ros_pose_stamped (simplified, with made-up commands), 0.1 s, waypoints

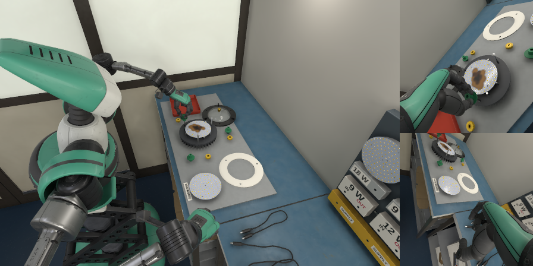R 360 -379 957, 1 0 -100, 72 70 1, 29, tips 16 16 107, 16 78 107, 6 43 74, -10 40 66, -22 39 59. L 455 236 910, 0 2 -100, -95 30 1, 6, tips 15 -35 124, 24 -55 126, 7 -58 125, -10 -43 56, -22 -42 51. Base. Camera 296 -664 1605, 19 72 -67, 96 -27 -1
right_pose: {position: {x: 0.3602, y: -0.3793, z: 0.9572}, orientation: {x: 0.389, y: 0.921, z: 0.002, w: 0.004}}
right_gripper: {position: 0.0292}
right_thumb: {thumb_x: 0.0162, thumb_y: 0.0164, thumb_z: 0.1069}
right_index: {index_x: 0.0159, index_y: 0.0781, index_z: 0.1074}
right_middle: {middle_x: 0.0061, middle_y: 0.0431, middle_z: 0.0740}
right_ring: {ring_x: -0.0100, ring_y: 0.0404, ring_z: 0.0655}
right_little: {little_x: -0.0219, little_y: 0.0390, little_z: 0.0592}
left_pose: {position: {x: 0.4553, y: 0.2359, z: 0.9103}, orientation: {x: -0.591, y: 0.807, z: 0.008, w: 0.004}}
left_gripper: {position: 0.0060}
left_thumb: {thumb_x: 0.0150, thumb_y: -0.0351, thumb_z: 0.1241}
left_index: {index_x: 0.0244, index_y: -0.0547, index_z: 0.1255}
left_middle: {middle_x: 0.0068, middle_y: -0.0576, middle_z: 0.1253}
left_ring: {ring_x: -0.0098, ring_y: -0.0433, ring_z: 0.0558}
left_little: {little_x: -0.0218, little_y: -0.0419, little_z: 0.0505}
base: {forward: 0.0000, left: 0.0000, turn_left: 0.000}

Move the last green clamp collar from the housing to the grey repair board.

right_pose: {position: {x: 0.3608, y: -0.3785, z: 0.9572}, orientation: {x: 0.389, y: 0.921, z: 0.001, w: 0.004}}
right_gripper: {position: 0.0295}
right_thumb: {thumb_x: 0.0158, thumb_y: 0.0162, thumb_z: 0.1076}
right_index: {index_x: 0.0157, index_y: 0.0788, index_z: 0.1083}
right_middle: {middle_x: 0.0062, middle_y: 0.0431, middle_z: 0.0742}
right_ring: {ring_x: -0.0101, ring_y: 0.0404, ring_z: 0.0653}
right_little: {little_x: -0.0216, little_y: 0.0390, little_z: 0.0592}
left_pose: {position: {x: 0.4554, y: 0.2381, z: 0.9156}, orientation: {x: -0.236, y: 0.972, z: 0.004, w: -0.003}}
left_gripper: {position: 0.0000}
left_thumb: {thumb_x: 0.0168, thumb_y: -0.0488, thumb_z: 0.1188}
left_index: {index_x: 0.0220, index_y: -0.0460, index_z: 0.1221}
left_middle: {middle_x: 0.0056, middle_y: -0.0492, middle_z: 0.1211}
left_ring: {ring_x: -0.0099, ring_y: -0.0435, ring_z: 0.0556}
left_little: {little_x: -0.0215, little_y: -0.0419, little_z: 0.0505}
base: {forward: 0.0000, left: 0.0004, turn_left: 0.001}
